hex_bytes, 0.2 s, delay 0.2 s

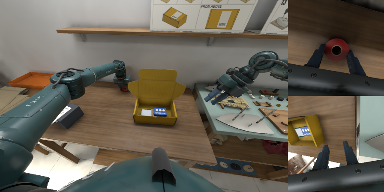R 318 322 325, -42 91 3, 90 42 -5, 34. L -146 457 584, 3 99 17, 99 -1 -14, 52. Base. Head 8 42. Camera 472, 0 67 74, 100 0 0

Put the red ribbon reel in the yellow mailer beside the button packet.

800800800800800800B0C7FA7FA61C8008008009D8800800800800800
